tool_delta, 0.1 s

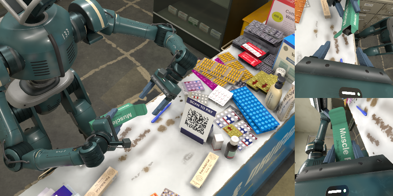R -80 923 764, 29 27 92, 29 89 -35, 47. L 35 916 829, -60 72 -35, -51 0 86, 83. Base. Camera 1955, 2 73 68, 100 -3 0

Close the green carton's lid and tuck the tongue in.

R500495500510502514497 L506497501498501502500 B500500500
